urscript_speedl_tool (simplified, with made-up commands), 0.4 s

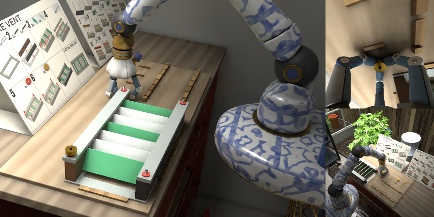R -73 695 1208, -1 100 0, 48 1 -88, 20, tips 0 -18 131, 16 9 131, -15 9 131. Camera 707, 5 51 86, 100 -9 0

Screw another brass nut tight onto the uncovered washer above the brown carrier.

speedl(in_tool([0.000, 0.000, -0.011, 0.00, 0.00, 0.00]), a=5)
rq_move(246)
set_thumb([0.000, 0.000, 0.000])
set_index([0.001, 0.001, 0.003])
set_middle([0.000, 0.000, 0.000])
